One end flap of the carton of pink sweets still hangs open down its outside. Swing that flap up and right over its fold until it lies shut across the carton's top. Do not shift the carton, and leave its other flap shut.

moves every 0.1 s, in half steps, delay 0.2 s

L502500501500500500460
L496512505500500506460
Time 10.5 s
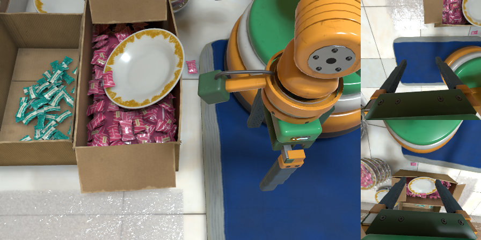C562 R520608380500600499509499400080e514552431 L530608294501600499492501600080e580551291

L489530509500500516460
R502500501 L481550515497500524460
L473568522498500533470
L470578525497500537500
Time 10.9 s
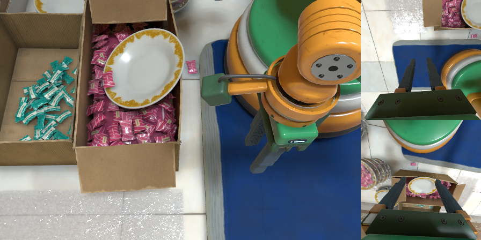C562 R520608380500600499509499400080e514552431 L528613295493600499492500600019e582554292

L470580525496500539500
L472576523497500540500
L472576523498498538500
L470578522497498537500
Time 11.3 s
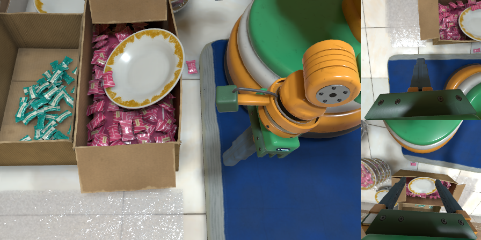C562 R520608380500600499509499400080e514552431 L522630301467594497493500600000e591566300

L470576519497500537500
L471572518497500540500
L473566516496500539500
L477552511497500534500
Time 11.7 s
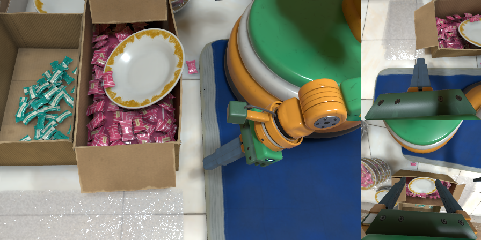C562 R520608380500600499509499400080e514552431 L515647306442581496493499600000e597577313

L482538505498498527500
L490522499497498516500
L497508497
hold
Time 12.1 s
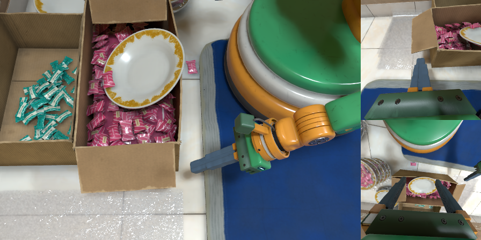C562 R520608380500600499509499400080e514552431 L510658309424565495493500600000e592583317

L501500498500500500500
hold
hold
L499502502
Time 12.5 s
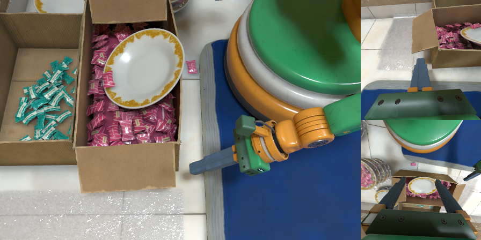C562 R520608380500600499509499400080e514552431 L510658308424564495493500600000e591583317

L486512504
L473524506
L466534505
L462536504
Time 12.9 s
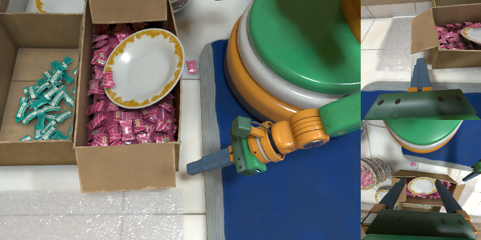C562 R520608380500600499509499400080e514552431 L508660309423564495493500600000e589584317

L462534501501498498500
L464530498
L466512494500500500500
L471492488
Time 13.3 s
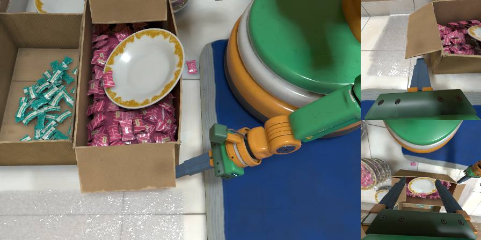C562 R520608380500600499509499400080e514552431 L500668310423564495493500600000e575587318

L484466476498502499500
L496442468500504500500
L498428485500508500500
L495424509500510500500
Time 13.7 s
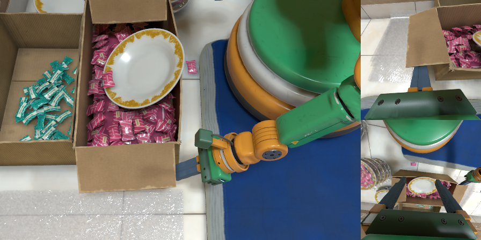C562 R520608380500600499509499400080e514552431 L494664305424564495494500600000e569585317

L494428534499512502500
L494438553499512502500
L493446563502512501500
L492456570502512501500
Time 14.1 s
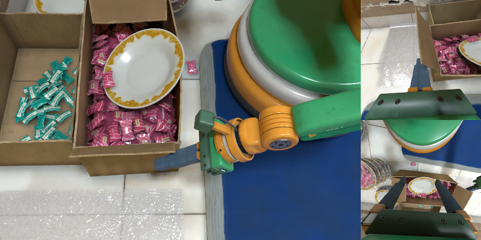C562 R520608380500600499509499400080e514552431 L493649309424565501501500600000e580581311

L492476576499512502500
L491498574500512503500
L492518564502510501500
L495534549
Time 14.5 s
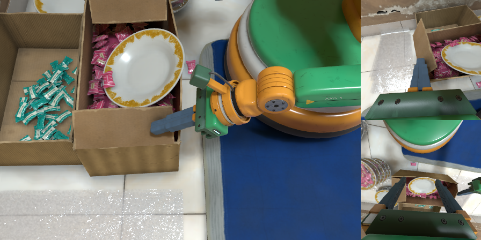C562 R520608380500600499509499400080e514552431 L491642324424565507509500600000e585584316

L499536534500502500500
L500532524
L501522514
L501516508
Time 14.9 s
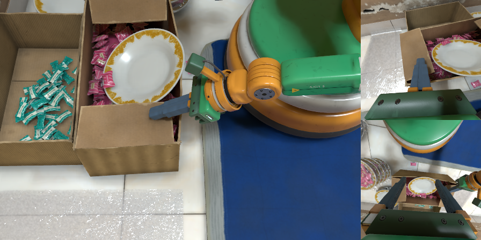C562 R520608380500600499509499400080e514552431 L490649334424564510513500599000e582588323

hold
L502502501
hold
hold
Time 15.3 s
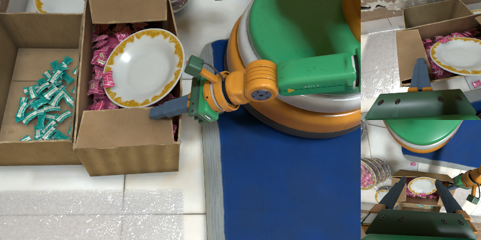C562 R520608380500600499509499400080e514552431 L490652336424564510513500599000e581589326

hold
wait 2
L503470497
L508440494500502500540
L520424486500502500540
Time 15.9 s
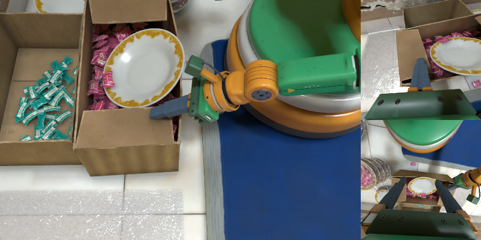C562 R520608380500600499509499400080e514552431 L490651336424564510513500599000e581589325

L530420478500500500540
L531430477499500502540
L527446478499502502538
L516468488
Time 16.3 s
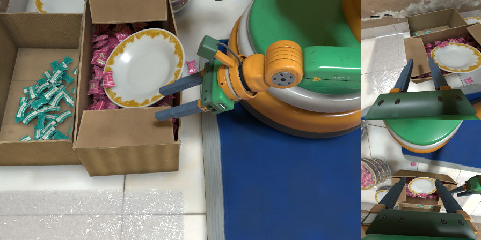C562 R520608380500600499509499400080e514552431 L495635331424565510513500599052e589585320

hold
hold
hold
hold
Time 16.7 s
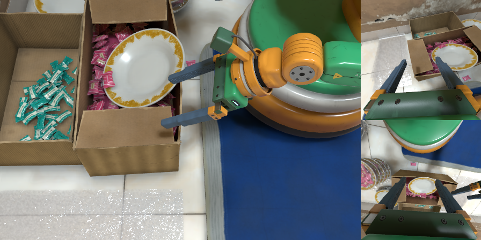C562 R520608380500600499509499400080e514552431 L498629329424565510514500599080e593581316

hold
hold
hold
hold
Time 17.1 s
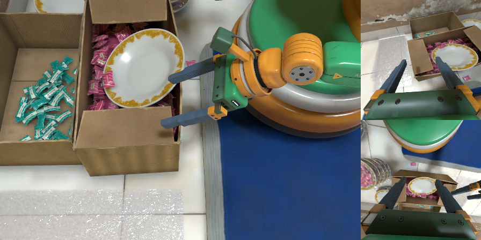C562 R520608380500600499509499400080e514552431 L498629329424564510514500599080e593581316

hold
hold
hold
hold
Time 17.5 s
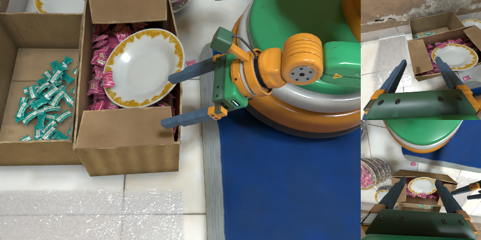C562 R520608380500600499509499400080e514552431 L498629329424564510514500599080e593581316

done
